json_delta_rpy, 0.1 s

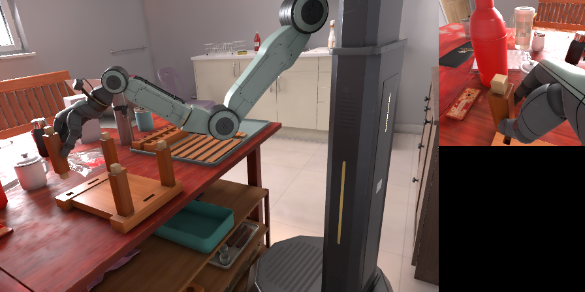R 509 630 177, -11 56 -82, 98 19 0, 14, tips 20 33 149, 20 78 150, 8 54 76, -14 52 67. Base. Camera -407 902 469, 65 -66 -36, -73 -68 -9

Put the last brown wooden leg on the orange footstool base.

{"arm": {"position": {"x": 0.7, "y": -0.6, "z": -9.6}, "grip": 0.00}}
